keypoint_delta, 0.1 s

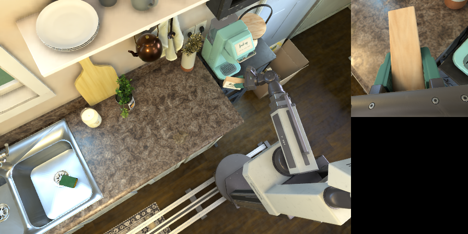R 409 1179 594, -81 57 11, 14 0 99, 34. Base. Camera 2326, 4 95 31, 100 -4 0

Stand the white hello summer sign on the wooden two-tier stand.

R555499503502502536511502515 B500500500
